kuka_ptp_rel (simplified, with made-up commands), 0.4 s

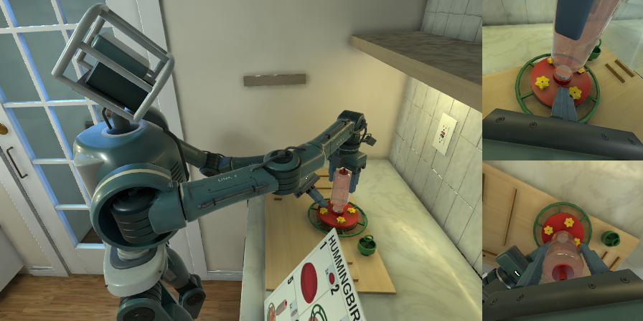R joints 93 2 -85 31 87 -95 -167, 631 -95 167, 0 0 -100, 27 -96 0, 69. L joints 44 8 -41 75 -125 54 -26, 602 -55 59, 42 -70 -58, -86 -51 0, 0. Torso joints 472. Base. Camera 134 -697 687, 23 83 -50, 95 -30 -6

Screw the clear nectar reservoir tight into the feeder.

R: PTP_REL {A1 0.00, A2 -0.42, A3 0.03, A4 -0.98, A5 0.01, A6 -0.15, A7 -0.63}
R: GRIP(52.7)
